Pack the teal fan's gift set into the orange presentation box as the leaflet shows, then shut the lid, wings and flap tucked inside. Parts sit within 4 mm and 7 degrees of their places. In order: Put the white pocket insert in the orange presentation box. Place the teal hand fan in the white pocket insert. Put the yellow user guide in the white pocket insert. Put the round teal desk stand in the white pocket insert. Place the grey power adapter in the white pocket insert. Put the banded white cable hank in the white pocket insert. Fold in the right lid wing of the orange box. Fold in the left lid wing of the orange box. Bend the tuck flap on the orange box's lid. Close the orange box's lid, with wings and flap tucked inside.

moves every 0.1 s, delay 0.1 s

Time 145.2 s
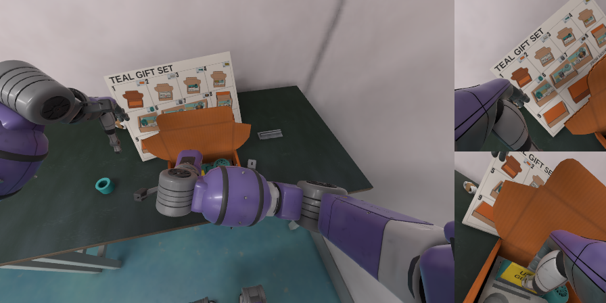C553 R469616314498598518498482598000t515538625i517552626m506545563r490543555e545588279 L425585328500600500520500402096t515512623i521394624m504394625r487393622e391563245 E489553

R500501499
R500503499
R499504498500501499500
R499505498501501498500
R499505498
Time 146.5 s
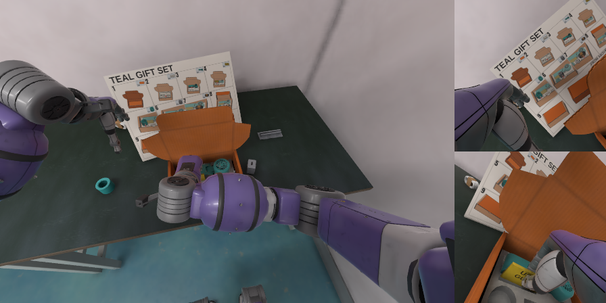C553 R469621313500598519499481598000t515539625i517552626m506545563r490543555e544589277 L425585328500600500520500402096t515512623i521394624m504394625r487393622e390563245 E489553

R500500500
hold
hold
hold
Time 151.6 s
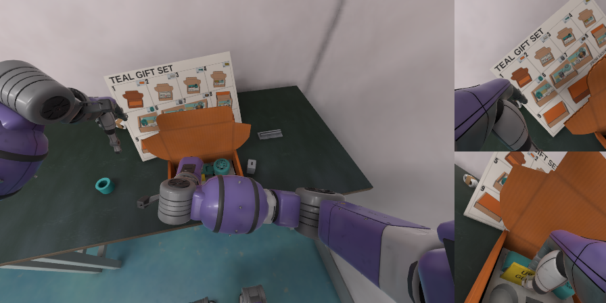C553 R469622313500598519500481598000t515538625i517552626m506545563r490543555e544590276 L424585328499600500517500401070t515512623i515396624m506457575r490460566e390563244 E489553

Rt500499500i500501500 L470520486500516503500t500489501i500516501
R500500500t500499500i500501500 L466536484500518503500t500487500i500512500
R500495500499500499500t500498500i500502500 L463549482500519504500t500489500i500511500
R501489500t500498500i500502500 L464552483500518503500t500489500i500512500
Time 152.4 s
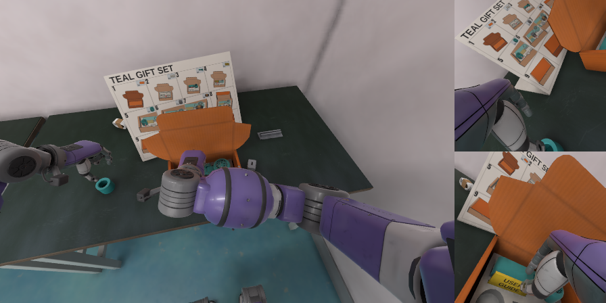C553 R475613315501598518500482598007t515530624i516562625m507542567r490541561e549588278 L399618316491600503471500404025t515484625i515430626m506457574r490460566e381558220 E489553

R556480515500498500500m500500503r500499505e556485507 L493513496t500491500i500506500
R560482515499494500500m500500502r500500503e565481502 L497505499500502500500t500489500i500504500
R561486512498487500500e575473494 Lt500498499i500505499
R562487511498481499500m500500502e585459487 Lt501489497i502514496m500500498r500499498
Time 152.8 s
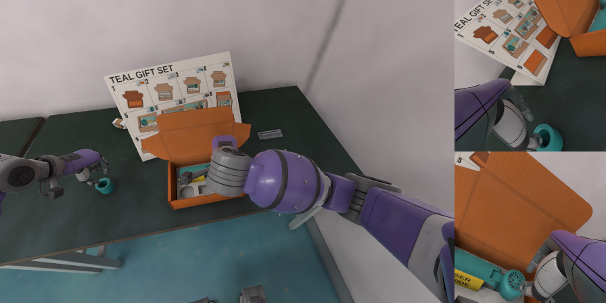C553 R499605321499599517491483598008t515530624i515563626m507543570r490540565e575580279 L397621315490599504466500406011t515473625i515437626m506457574r490460566e381558219 E489553

R560489508498476499500m500500502r500500501e585446480 Lt500497500i500500499m500499500r500499500
R555490505497476500500m500500502e575440476 Lt500494499i500503499m500500499
R541492502498482500500m500500502 Lt500489497i501507497m500500497r500500498
R528492502499488500500 Lt499502500i499496501m500500501r500501501
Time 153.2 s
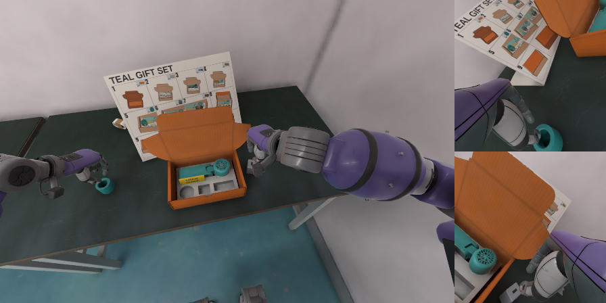C553 R521601323495599514461486591008t515530624i515563626m507543572r490540566e605558270 L397621315490599503466500406001t516466623i516445623m506456573r490459565e380558219 E489553

R513496501499494501500m500501502 Lt500497500i500500501m499500500r500501500
Lt499506502i498490503m500500502r500500502
R501501501 Lm500500501
Lt500503501
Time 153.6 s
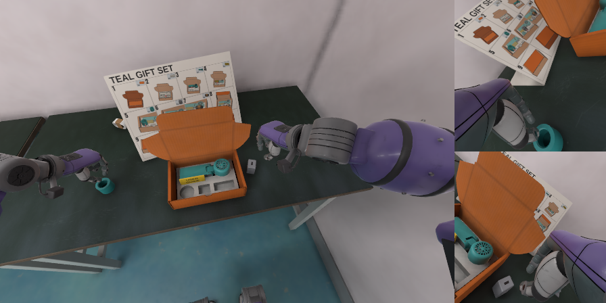C553 R524600323494599512456486589008t515530624i515563626m507544574r490540566e609553268 L397621315490599503466500406005t515468624i516439625m506456574r490460566e380558219 E489553

R500500500
L501502500
L501505500
L501506500
L501506501500500501500
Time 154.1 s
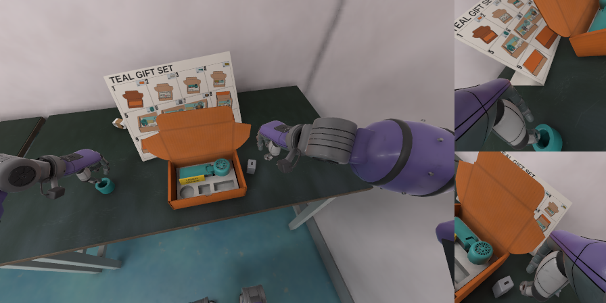C553 R524600323494599512456486589008t515530624i515563626m507544574r490540566e609553268 L397622315490599503466500406007t515469624i515438625m506456575r490459566e381559220 E489553

L500506501
L500506500
L500506500
L500506500
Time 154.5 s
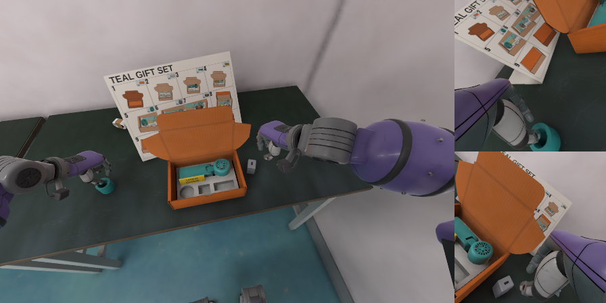C553 R524600323494599512456486589008t515530624i515563626m507544574r490540566e609553268 L397624315490599503466500406007t515469624i515438625m506456575r490459566e382561220 E489553

L500506500
L500506500
L500505500
L500505500
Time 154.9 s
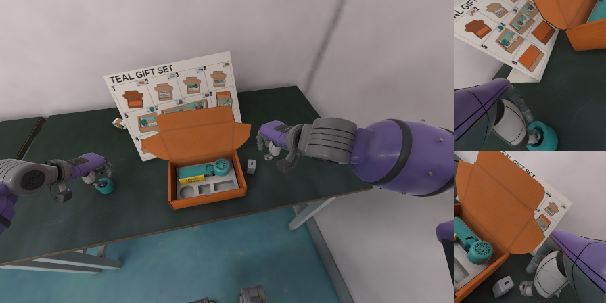C553 R524600323494599512456486589008t515530624i515563626m507544574r490540566e609553268 L397627315490599503466500406007t515469624i515438625m506456575r490459566e382562220 E489553

hold
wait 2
Lt500498500i500502500
Lt500495500i500504500
hold
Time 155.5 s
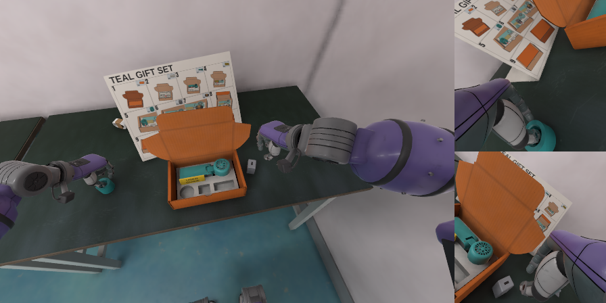C553 R524600323494599512456486589008t515530624i515563626m507544574r490540566e609553268 L397628315490599503466500406006t515468624i515438625m506456575r490459566e382562220 E489553

Lt500496500i501505500
Lt500496500i501505500
Li501505500
Lt500500499i500501500
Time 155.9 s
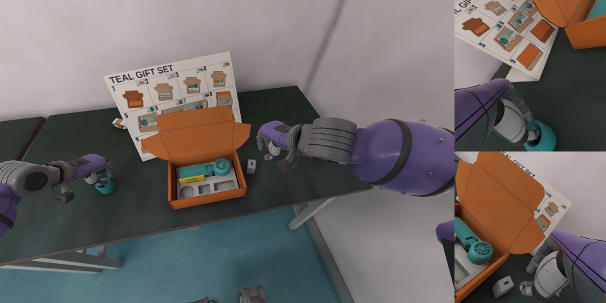C553 R524600323494599512456486589008t515530624i515563626m507544574r490540566e609553268 L397628315490599503466500406000t515464624i516443626m506456574r490459566e382562220 E489553

Lt500496498i500505498m500500499r500500499
Lt501491497i501509496m500500497r500500497
Lt501490497i502510496
L500499500i501508497m500500497r500500497
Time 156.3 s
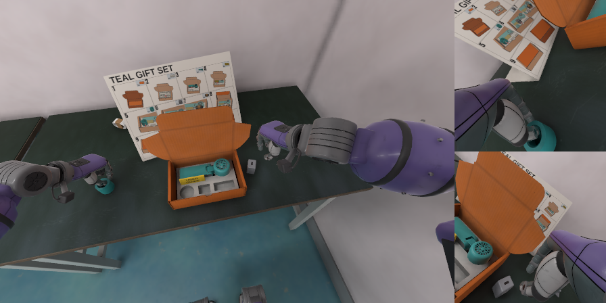C553 R524600323494599512456486589008t515530624i515563626m507544574r490540566e609553268 L397628315490599503466500406000t515463624i516445625m506456573r490459565e382562220 E489553

L502492498500501500500m500500497r500500497
L506484495500503500500i501508497m500500497
L517480487500507500500m500500497r500500497
L530480479500512500500
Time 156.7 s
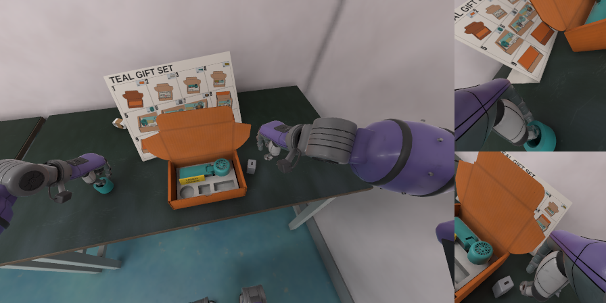C553 R524600323494599512456486589008t515530624i515563626m507544574r490540566e609553268 L399624314489599504464500407000t515463624i516445625m506456569r490459561e381559218 E489553

L542479474500517499500m500500497r500499497
L551477472500520499500
L556477475499521499500
L559478479499522500500m500500497r500499498
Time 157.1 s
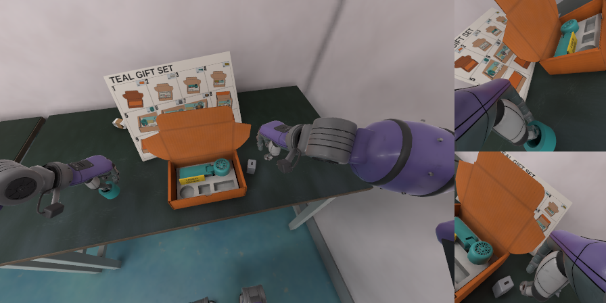C553 R524600323494599512456486589008t515530624i515563626m507544574r490540566e609553268 L416615303491599507443500418000t515463624i516445625m506456566r490458558e378553214 E489553

L562479485499523500500
L562482491499523499500e509517525
L563485498500524499500
L562489505500525499500
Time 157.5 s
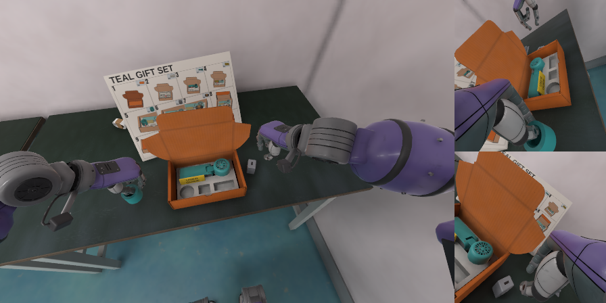C553 R524600323494599512456486589008t515530624i515563626m507544574r490540566e609553268 L441607298493599508420500440000t515463624i516445625m507456564r490458556e382560223 E489553

L560495513500526499500
L553500519499525500500
L538503519500519500500
L524503515500513500500
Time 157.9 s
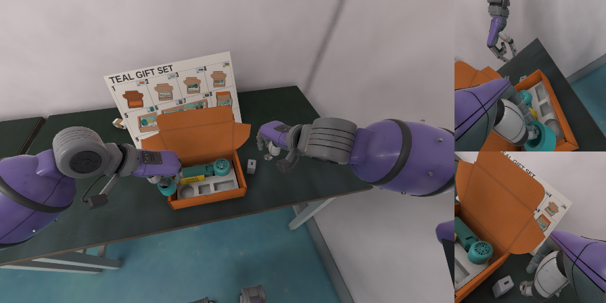C553 R524600323494599512456486589008t515530624i515563626m507544574r490540566e609553268 L464605303497599510404499472000t515463624i516445625m507456564r490458556e394569243 E489553

L511503509500507499500
L503501503
hold
hold
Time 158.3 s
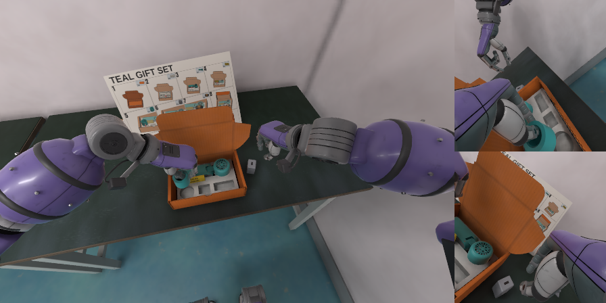C553 R524600323494599512456486589008t515530624i515563626m507544574r490540566e609553268 L469606307498599510402500481000t515463624i516445625m507456564r490458556e397570247 E489553

hold
hold
L501508498500499501500
L502516496500499502500
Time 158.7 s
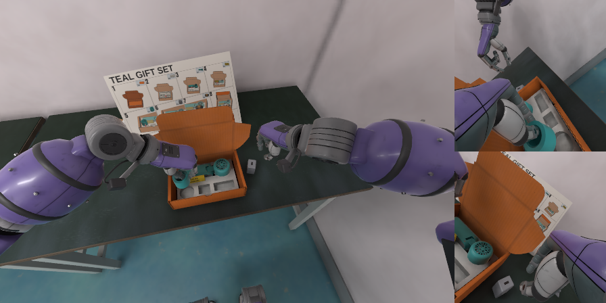C553 R524600323494599512456486589008t515530624i515563626m507544574r490540566e609553268 L469607306498599510402500480000t515463624i516445625m507456564r490458556e397571246 E489553

L502522496
L501523498
L500522499
L500517499
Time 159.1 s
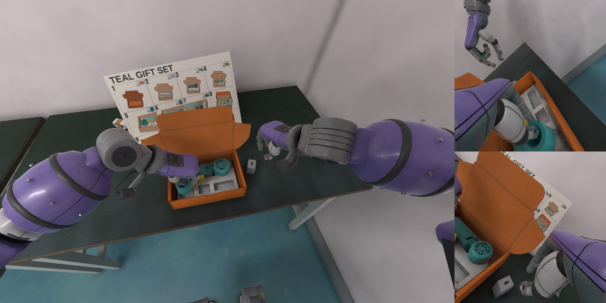C553 R524600323494599512456486589008t515530624i515563626m507544574r490540566e609553268 L469616305497599510402499479000t515463624i516445625m507456564r490458556e398574244 E489553

L500511499
L500504500
hold
hold
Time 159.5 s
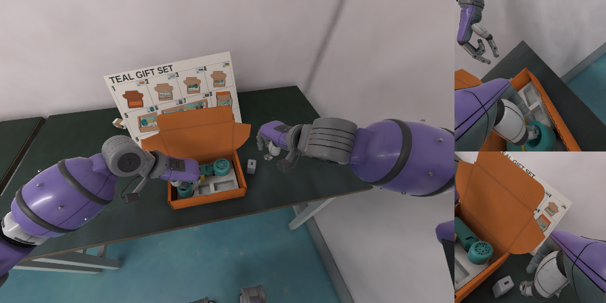C553 R524600323494599512456486589008t515530624i515563626m507544574r490540566e609553268 L469619305496599510402499479000t515463624i516445625m507456564r490458556e398574243 E489553

L500501500
L500503500
L500505500
L500506500
L500506500
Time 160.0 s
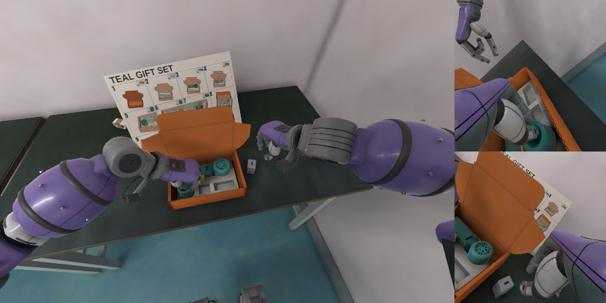C553 R524600323494599512456486589008t515530624i515563626m507544574r490540566e609553268 L469621305496599510402499479000t515463624i516445625m507456564r490458556e399575243 E489553

L501506500
L501505500
L500505500
L500505500
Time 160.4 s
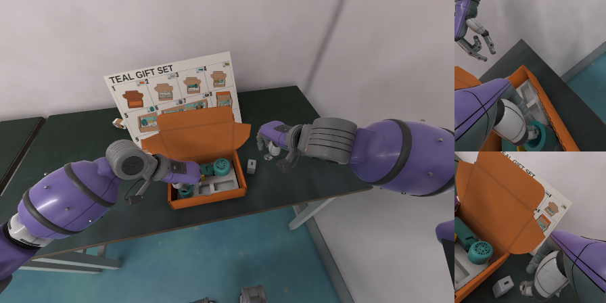C553 R524600323494599512456486589008t515530624i515563626m507544574r490540566e609553268 L469623305496599510402499479000t515463624i516445625m507456564r490458556e399576242 E489553

L500506500
L500506500
L500506500
L500504500
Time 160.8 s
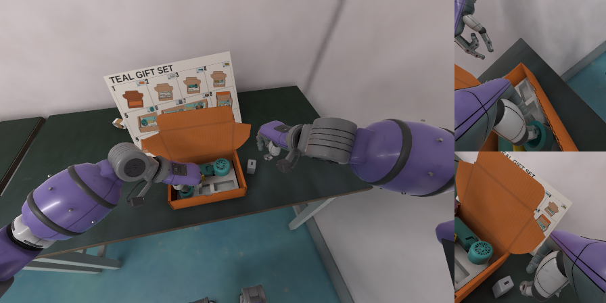C553 R524600323494599512456486589008t515530624i515563626m507544574r490540566e609553268 L469626305496599510402499479000t515463624i516445625m507456564r490458556e400576242 E489553

hold
hold
R506507504500501500500t500498500i500503499 Lt501493498i501506498m500499499
R512515509500504499500t500492500i500508499 Lt500498499i500502499m500500499
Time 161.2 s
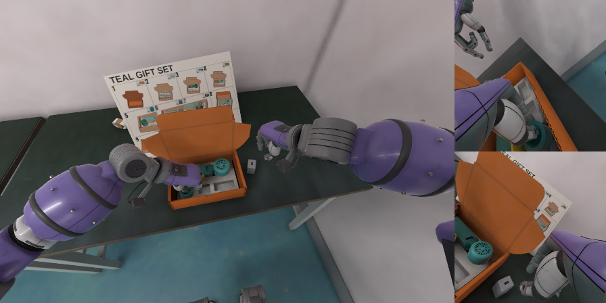C553 R525601324494599512457486589008t515530624i515563626m507544574r490540566e609553267 L469626305496599510402499479000t515463624i516445625m507455564r490458556e400577242 E489553

R518520515499513499500t500487500i500514500 Lt500501500i500499500m500501500
R519520517497523499500t500486500i500514500 L500499500t500501500i500499500m500501501
R509515514495531499500 L500493500t500502500i500498500
R495511507493533499500 L500485500t500502500i500498500
